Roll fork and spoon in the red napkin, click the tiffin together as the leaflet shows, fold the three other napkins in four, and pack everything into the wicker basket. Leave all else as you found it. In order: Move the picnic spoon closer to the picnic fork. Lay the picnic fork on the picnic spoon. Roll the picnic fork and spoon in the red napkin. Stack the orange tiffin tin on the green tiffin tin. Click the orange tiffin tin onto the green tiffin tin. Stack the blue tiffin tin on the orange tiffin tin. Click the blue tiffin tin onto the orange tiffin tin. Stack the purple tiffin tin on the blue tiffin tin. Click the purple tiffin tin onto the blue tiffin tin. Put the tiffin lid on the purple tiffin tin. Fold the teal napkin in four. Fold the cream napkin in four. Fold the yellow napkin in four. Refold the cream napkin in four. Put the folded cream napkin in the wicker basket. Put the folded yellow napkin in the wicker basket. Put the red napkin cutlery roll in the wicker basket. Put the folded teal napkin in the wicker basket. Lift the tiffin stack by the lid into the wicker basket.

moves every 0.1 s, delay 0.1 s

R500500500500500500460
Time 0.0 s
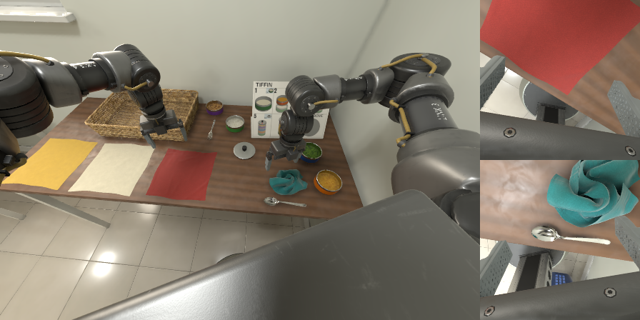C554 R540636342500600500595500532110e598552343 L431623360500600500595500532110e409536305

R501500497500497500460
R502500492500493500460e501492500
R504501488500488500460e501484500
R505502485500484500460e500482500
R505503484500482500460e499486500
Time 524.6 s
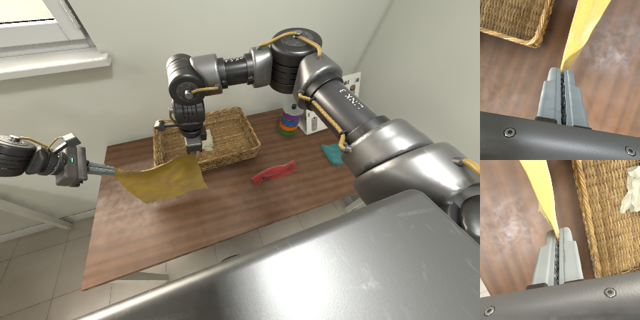C554 R456620347481597515472480594002e528542346 L392619325540585535541518411002e346539244

hold
hold
hold
hold
R499502506e498496499 L497503506
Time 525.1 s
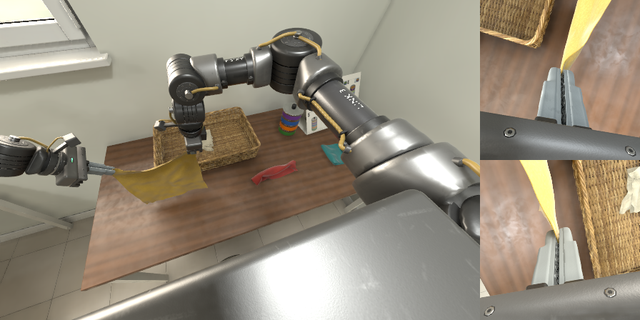C554 R456620347481597515471480594002e528542346 L392619325540585535541518411002e346539244

R499506511e499493499 L495507510
R500513509e500499500 L496513506
R502518501 L499519498
R505519490 L503519489
R507517482 L507517481
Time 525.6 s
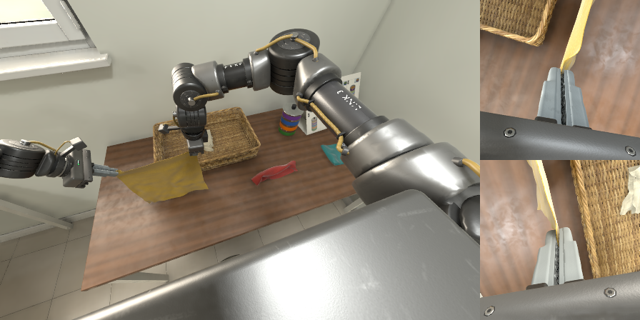C554 R457627349481597515471480594002e528543345 L391626326540585535541518411002e347542246

R508517477 L508516477
R508516477 L508516477
R507518478 L507517479
R507519480499500499500 L507519480499501500500
R507521481498500499500 L507521481498501499500
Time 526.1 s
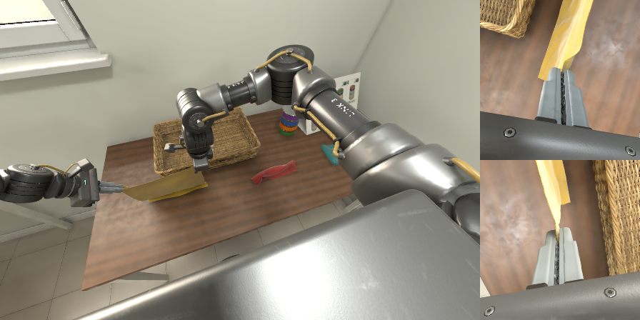C554 R460636338481597515471480594002e528550346 L395636315540585535541518411002e344548241

R507520482 L506521481498501499500
R507521480498499500500 L506521480e498509495
R507520480498499500500 L507519480499501500500e499507496
R507520480 L507519480
R507519480499500499500 L507519481499501500500
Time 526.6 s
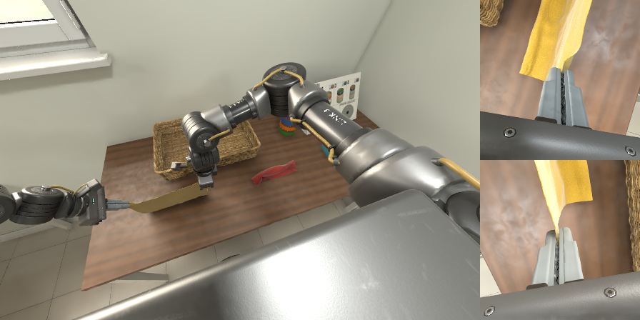C554 R464647327481597512471483594002e527559346 L399647305541585532540515410002e344553237

R507519480499500499500e495513497 L507520479e499516489
R507519480498499499500e496513497 L507519479499501499500e500518489
R507519479 L507518479499501499500
R507518479499500500500 L507517480499501500500
R507514484499500500500 L506514484499501500500
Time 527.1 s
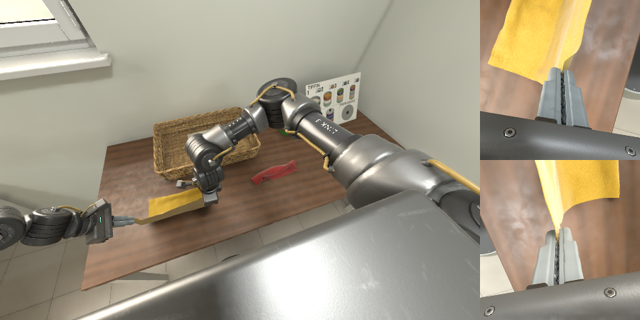C554 R468658316482598510470485594002e525567344 L402657294542586530539513409002e343560232

R505510489 L504510488
R502505494 L502506494499500500500
L501502498
hold
R501500500
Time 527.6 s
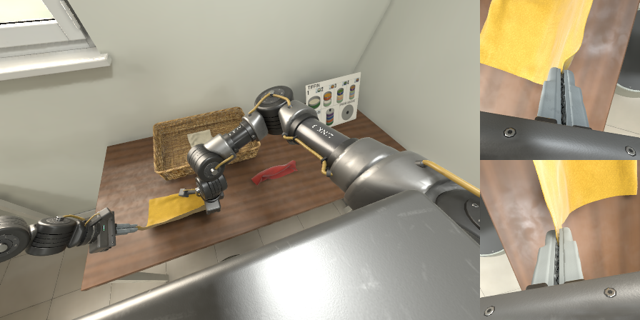C554 R469661312482598509470486594002e524572342 L404661290542586529538512408002e343563231

hold
hold
R501500500
R501501501
hold
L501499501
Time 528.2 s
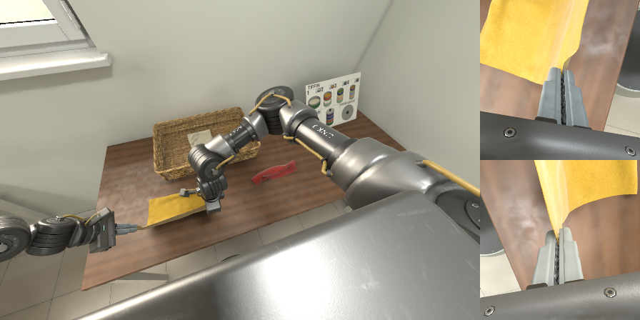C554 R469662312482598509470486594002e525572342 L404661290542586529538512408002e343563231

hold
L500500500
hold
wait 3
R502499495 L502499494
R504500490 L504500489
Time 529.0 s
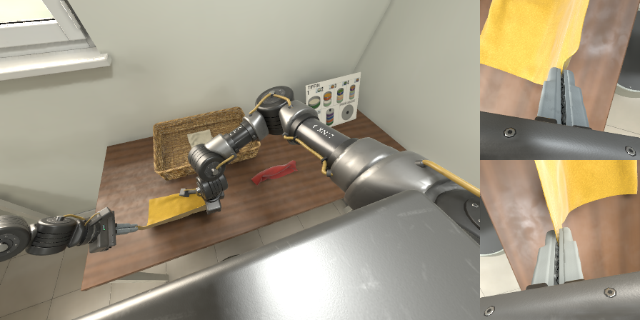C554 R469662312482598509470486594002e525572342 L404661290542586529538512408002e343563231

R504503488499500499500 L504504489
R502506491498500499500 L502508492499501499500
R500512501498499499500 L499512501498502499500
R498516510497499499500 L497515510497502499500
R496516515 L496516515
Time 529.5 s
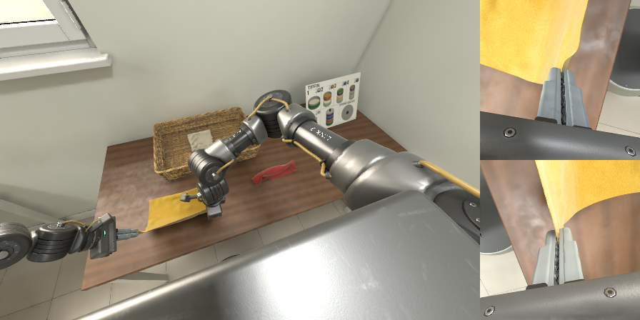C554 R470664309483598507470488595002e524575342 L405664287543586527537511408002e343565231

R495514517498500500500 L495514516498501500500
R494513516 L494512517498501500500e505502521
R494511516498500500500 L494511517
R494511517 L494511517499501500500
R494512518499499499500e499501499 L494512517
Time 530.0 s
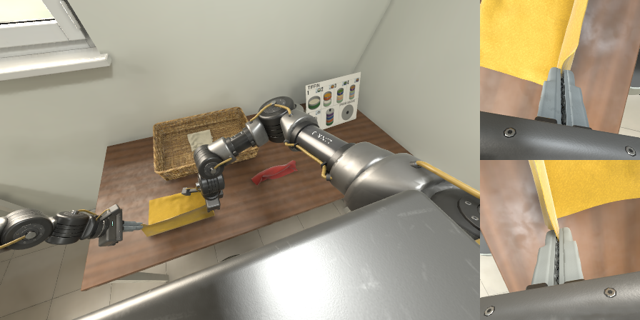C554 R468672317484599503469493595002e528579342 L402671295545586523536507407002e346568241

R495513517499499499500e496501498 L495513517499501500500
R495512517499500500500 L495513516498501500500
R494513516498500500500 L494513516
R495512516 L494512516499500500500
R496510513 L496510513
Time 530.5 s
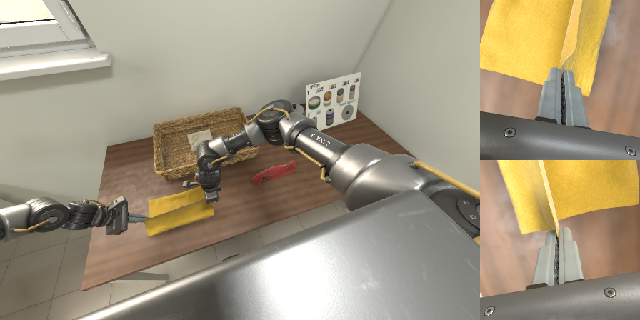C554 R464679326485599500469495595002e527581340 L399678304545587520534504406002e350572250

R497507509499500500500 L497507509499501500500
L498504505
R500501501 L500501501500500500500
hold
hold
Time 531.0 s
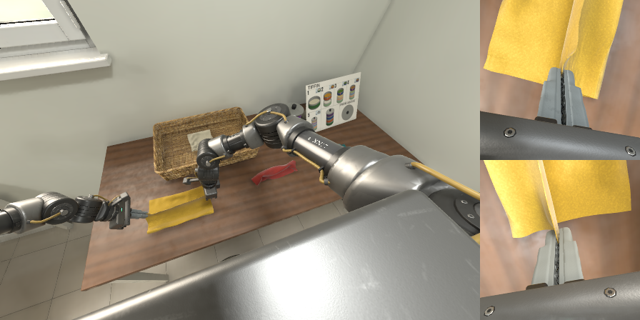C554 R463683330485599499469497595002e526583339 L398682308546587519534503406002e353575254

hold
hold
R498502505502500500500 L497502506501499500500
R495505511504500501500 L495505512503498501500
R493508517506501502500 L493508518505498502500
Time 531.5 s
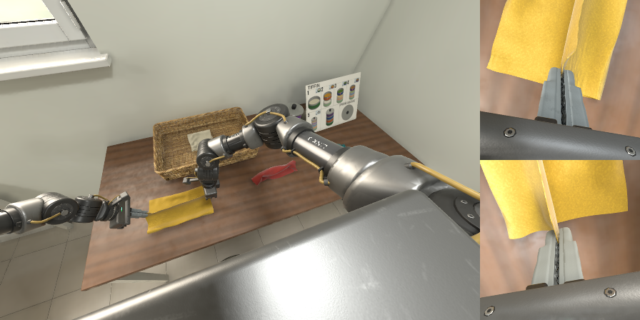C554 R462683332485599501469495595002e525583339 L397683310545587521535504406002e353575254

R493510521507501503500 L492510521506497502500
R493511521508501503500 L492510522507496502500
R492511520509501503500 L493511521508495503500
R493510518509501503500 L493511520508495503500e505510502
R495510517508501503500 L493510517507496502500
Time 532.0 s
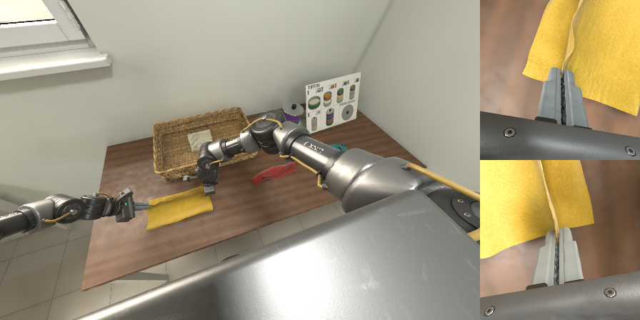C554 R458689342481597515471480594002e523586337 L393688321540585534541517410002e355581256

R496508514507501502500 L495508513506496502500
R497505509505501501500 L497506509504497502500
R499503504
L500500501501500501500
L500500500
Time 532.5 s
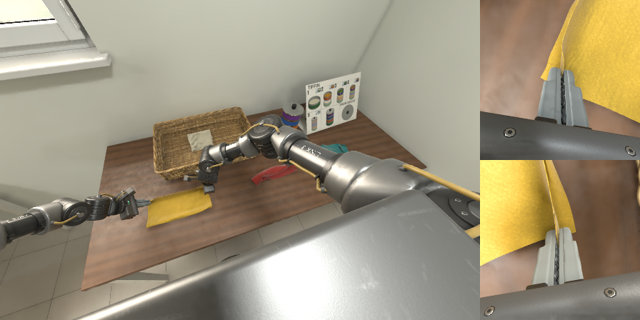C554 R457692348479595523473472592002e522589335 L391691326536583542544525414002e357585257

hold
hold
hold
R500499501501500501520 L500500501501499500520
R499499503502500501500e499497501 L499500502
R499500503 L499500503501499500500
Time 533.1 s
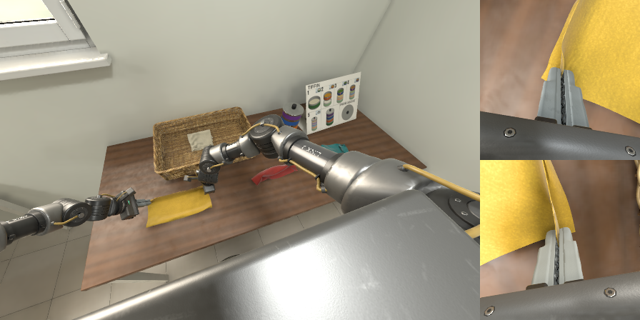C554 R457692348478594524474470592004e522589335 L391691327535583544545526414013e357585256

R498500503501500501500 L499499504502499500500
R499500503502500501500 L499500503
R499500505 L499500504502499501500
R496499510504501501500 L498499511504498502500
R495498515506501502500 L495497516505497502500
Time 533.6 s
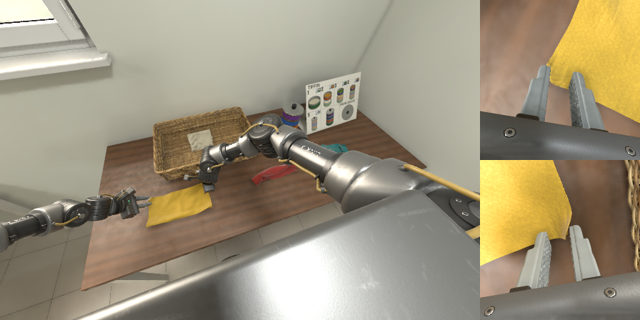C554 R456692351477593527474467591022e522589335 L390691329534582547546529416022e358586256

R497494513505501502500 L495493512504497501500
R502489509 L497489504
R504482504501500500500 L497483499
R506479500 L496479496
R506478497499500500500e507482510 L496478495499501500500e491481495
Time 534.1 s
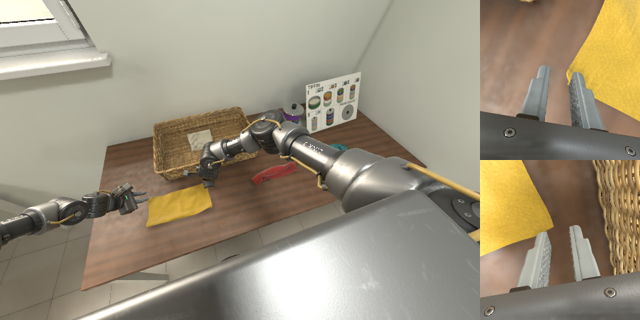C554 R456686355476591533476461589022e523586337 L388685333531580552548533419022e356584255

R506480497 L496480495e492482496
R503487498 L498487497
R502496499499500499500
R500500500 L500500500
hold
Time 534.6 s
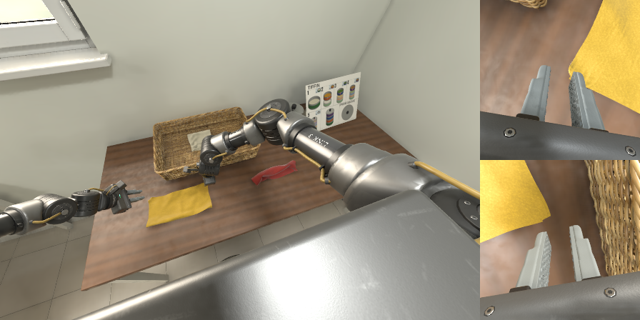C554 R458679354476592531476463590022e526580340 L386679331532580551548533418022e353578253

hold
hold
R505499496500502501524 L506498501499503502524
R510498492500505503500 L511496502498506504500
R515497488499509504500 L516494503498509506500
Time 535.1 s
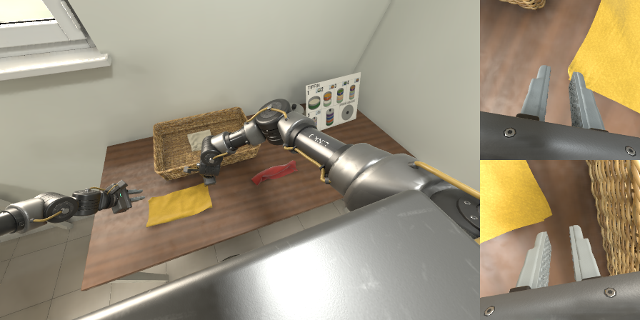C554 R459679353476592532478463590022e527580341 L388679331532581549544533417023e353578254

R517497486499511504500 L518494503498510508500
R517497485499511504500 L520493504498511509500
R516497486499511504500 L519494504497511508500
R515497486499511505500 L519495504497511508500
R515499486500511504500 L519495504498511508500
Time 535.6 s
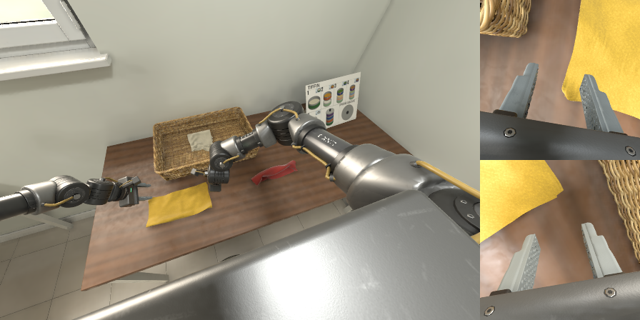C554 R467677346475590535499463593046e535583343 L397675333528587540523534409046e356573263

R514499488500511504500e508506500 L520496503498512508500e513489524
R512499489499511505500 L519496504497512508500
R510499490499511504500 L519496505497511508500
R508499492499511504500 L519497504497511508500
R506499495499511504500 L518498503498511509500e517497520
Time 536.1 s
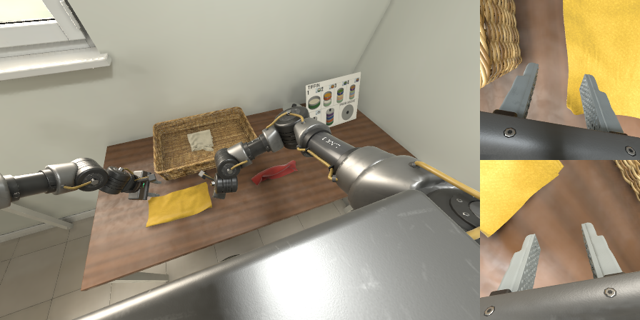C554 R474676339476588540524466591046e541588342 L409673335521593529495531405046e366567277

R505500496499511504500 L518499503498511508500e517501518
R502500497499511505500 L518500504497511507500e519500519
R500500499499510506500 L518500505497512507500e521498520
R499501499499510506500 L519500505498512507500e522497520
R499502498498511505500 L519500504498513505500
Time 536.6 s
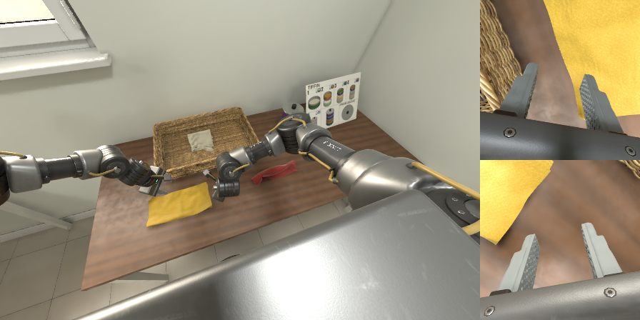C554 R476677338476587543543470585046e543591341 L418673338514597522472525407046e374567286

R498502497498511505500 L519501503497513504500
R497502497499510506500 L518502504497513504500
R496502497499510506500 L518502504498513504500
R496503496499510506500e498508495 L517502504498513504500
R496504495499510506500e496508494 L518503504497513504500e521506511
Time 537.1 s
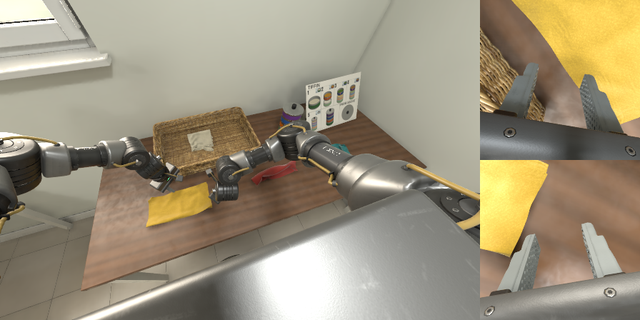C554 R474678337475586545562478576046e543596338 L428674339511598515449518416046e386566295

R495505494499510506500 L518503504497513504500
R495505494499510505500 L517504503497513504500
R494505494499511505500 L517504504498513504500
R494506494498511506500 L518505504498513504500
R493506494499510506500 L518505504498513504500
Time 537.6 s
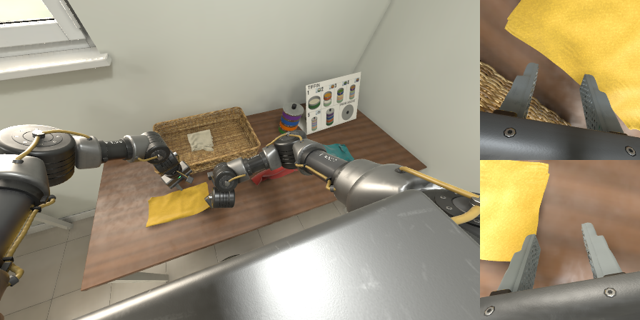C554 R471681334476584548577487562046e541602334 L437676342506600508429510431046e399567301

R493506493499510506500 L519506505497513504500
R492506492499510506500 L519506505497513505500
R492507492499510506500 L519507505498513505500
R492508491499511506500 L520508505498514504500e531512504
R492508492499511506500e499515487 L520513505497513504500e535520501
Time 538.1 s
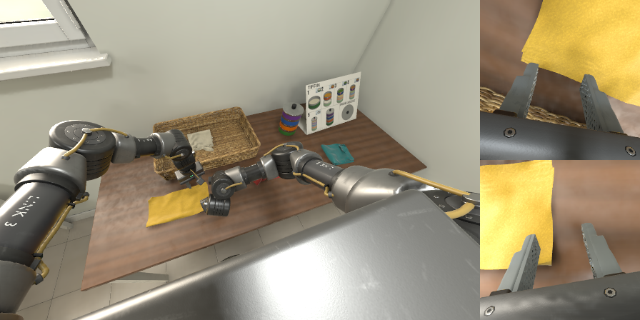C554 R467684330476583551589498546046e540609329 L447679344499600502413500451046e416569306

R492508492498510505500 L521518505497512503500e540525500
R494506493499508504500 L518519505498510502500e536525497
R495504495500505504500 L513516504498508502500e530521494
R497503497500503502500 L506509501e517512496
hold
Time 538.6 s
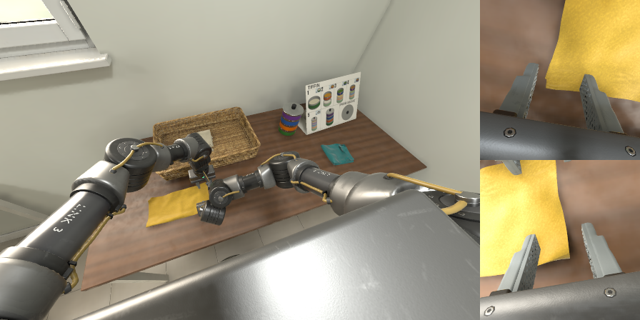C554 R463688326477582553595506532046e538615323 L456688347494600497405494468046e434581305

hold
L500500500
hold
hold
R500505500 L500506500
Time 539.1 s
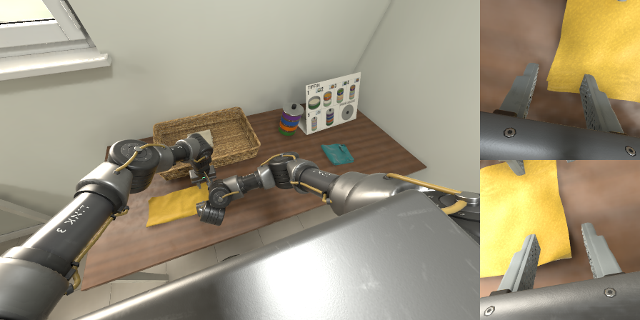C554 R463688326477582553595506531046e538615323 L456688347494600498406494468046e436582305

R499511501 L499513501e508515493
R498513502 L500516501e513518492
R499512502 L500514501e513514492
R500507501 L500508500
hold
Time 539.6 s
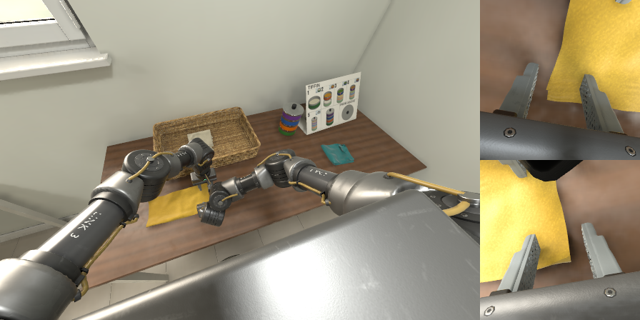C554 R463694327477582553595506531046e535613324 L456695347494600498406494468046e441589302

hold
hold
L499500501
hold
R500500500 L500501500
R500501501 L500502499
